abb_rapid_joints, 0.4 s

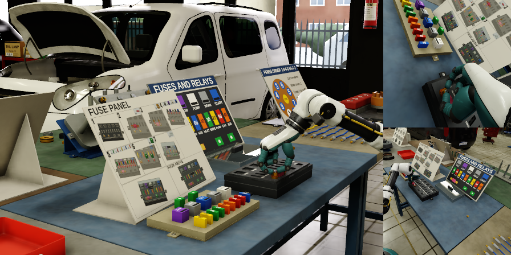R joints 26 6 90 2 -79 6, 572 -278 56, 0 0 -100, 99 -11 0, 2, tips 18 35 106, 21 59 109, 7 44 66, -10 41 58, -21 40 53. Torso joints 398. Base. Camera 1089 1041 457, -21 -96 -19, -98 21 1
MoveAbsJ [25.9,5.7,90.2,1.9,-78.6,5.9], vmax, fine, tool0;
g_MoveTo 1.6;
Set_thumb [17.8,34.7,105.9];
Set_index [21.1,59.1,108.8];
Set_middle [6.8,43.6,65.5];
Set_ring [-9.5,40.7,57.9];
Set_little [-21.1,39.7,52.6];
Set_torso [398.4];
Set_base [0.0,0.0,0.0];

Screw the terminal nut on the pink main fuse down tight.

MoveAbsJ [32.6,-5.5,73.7,-37.0,-87.0,58.7], vmax, fine, tool0;
g_MoveTo 0.0;
Set_thumb [18.5,45.6,99.9];
Set_index [20.2,46.6,101.4];
Set_middle [6.8,44.6,63.5];
Set_ring [-10.5,41.7,55.9];
Set_little [-21.1,40.5,51.3];
Set_base [0.1,0.0,0.0];
